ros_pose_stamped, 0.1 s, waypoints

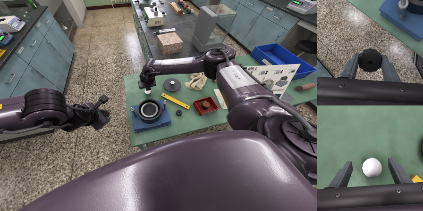R 643 -125 94, 50 -4 -87, -8 -100 0, 70. L 430 148 219, 47 -10 -88, -82 -43 -39, 42. Base. Head -20 59. Camera 120 -23 695, 48 -18 -86, -35 -94 0
right_pose: {position: {x: 0.6428, y: -0.1246, z: 0.0940}, orientation: {x: 0.965, y: -0.038, z: 0.259, w: 0.010}}
right_gripper: {position: 0.0702}
left_pose: {position: {x: 0.4300, y: 0.1478, z: 0.2194}, orientation: {x: -0.812, y: 0.529, z: -0.229, w: 0.088}}
left_gripper: {position: 0.0418}
base: {forward: 0.0000, left: 0.0000, turn_left: 0.000}
head: {pan: -0.357, tilt: 1.027}

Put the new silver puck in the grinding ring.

right_pose: {position: {x: 0.6389, y: -0.1272, z: 0.0479}, orientation: {x: 0.965, y: -0.038, z: 0.260, w: 0.010}}
left_pose: {position: {x: 0.4300, y: 0.1474, z: 0.2196}, orientation: {x: -0.814, y: 0.528, z: -0.228, w: 0.086}}
left_gripper: {position: 0.0326}
base: {forward: 0.0001, left: -0.0001, turn_left: 0.000}
head: {pan: -0.353, tilt: 1.022}
